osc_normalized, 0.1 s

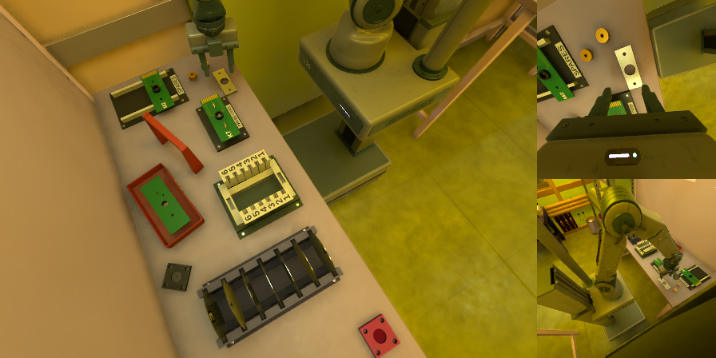R 431 -105 927, 7 -1 -100, -97 25 -7, 54. Base. Camera 546 428 1440, -15 -35 -93, -88 47 -4

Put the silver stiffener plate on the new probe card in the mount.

[-0.019, -0.033, -0.060, -0.005, 0.031, 0.101, 0.01, 0.000, 0.000, 0.000]
